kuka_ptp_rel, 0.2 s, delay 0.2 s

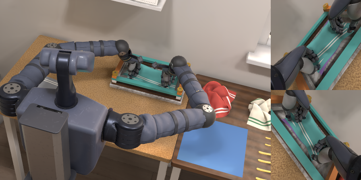R joints 77 52 -77 88 -102 63 -166, 615 -262 819, -14 0 -99, 92 37 -13, 13, tips 15 33 125, 21 60 125, 4 61 125, -13 62 122, -28 64 109. L joints 86 3 -89 64 68 -64 44, 630 -94 818, -14 0 -99, -92 38 13, 13, tips 15 -33 124, 21 -61 125, 4 -60 125, -13 -62 122, -28 -63 109. Torso joints 559. Base. Camera -839 -427 2144, 71 15 -69, 28 -96 8

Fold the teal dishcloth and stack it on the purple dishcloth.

R: GRIP(12.5)
L: PTP_REL {A1 -0.01, A2 -0.09, A3 0.00, A4 -0.05, A5 -0.03, A6 -0.02, A7 0.04}
L: GRIP(14.5)
L: SET_middle({middle_x 0.2, middle_y -1.5, middle_z 0.9})
